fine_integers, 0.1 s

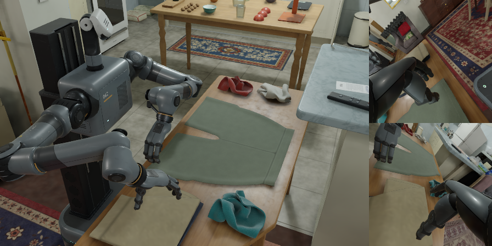R 491 -368 885, -1 1 -100, 58 82 0, 96, tips 17 -13 122, 29 106 123, 6 107 125, -18 107 121. L 348 -89 794, 0 0 -100, 6 100 0, 44, tips 17 -17 123, 26 -77 125, 6 -77 124, -15 -77 121. Base. Camera 855 -1006 1657, -32 76 -57, 93 37 -1
49076,-36762,88478,-9477,-29850,-73,9600,1688,-1279,12191,2907,10605,12346,560,10709,12458,-1798,10691,12104,34772,-8856,79388,1010,31361,38,4391,1667,-1667,12336,2629,-7705,12465,560,-7711,12440,-1530,-7729,12110,0,0,0

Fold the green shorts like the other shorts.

49070,-36739,88490,-9473,-29852,-73,9600,1682,-1267,12195,2905,10593,12350,560,10697,12462,-1797,10676,12109,34755,-8866,79089,736,31364,39,4394,1689,-1591,12368,2621,-7725,12467,560,-7712,12467,-1555,-7707,12108,0,0,0
